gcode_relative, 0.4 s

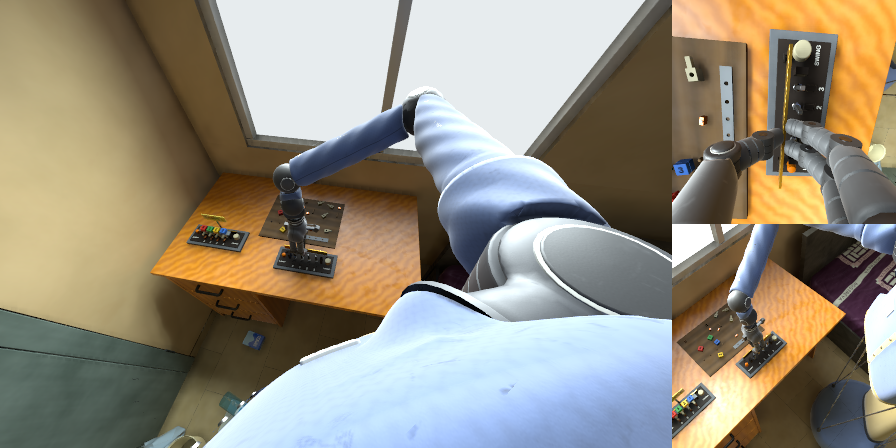R 625 -162 843, -3 2 -100, -76 65 3, 0, tips 0 -11 176, 15 10 178, -15 10 178. Base. Head -30 53. Camera 122 -43 1666, 52 -30 -80, -50 -87 0

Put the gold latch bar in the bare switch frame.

G91 G1 X-1.2 Y-0.4 Z-3.5 A-0.8 B0.5 C0.0 S0.0
